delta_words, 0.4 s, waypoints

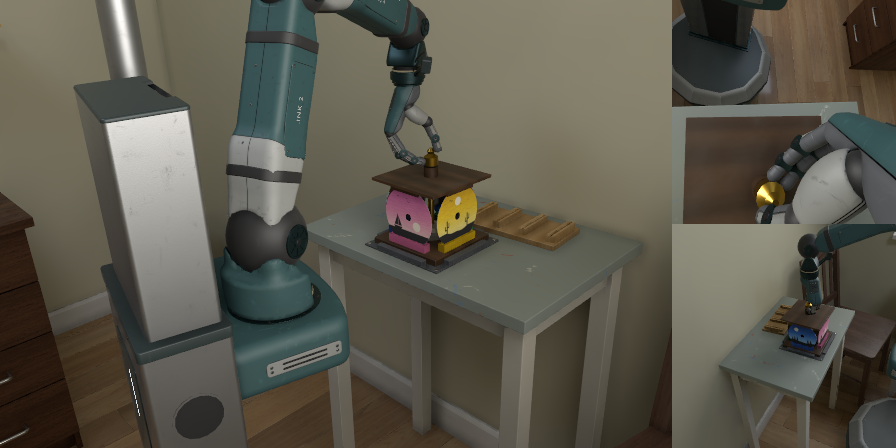R 152 372 1195, 60 80 -6, -80 60 7, 23, tips 14 27 124, 24 63 125, 7 66 126. Base. Camera 565, -2 39 92, 100 6 0

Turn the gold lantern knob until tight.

R right 3 down 1 away 5 cw 47 close 15t502508498i500497499m500494498 B500500500
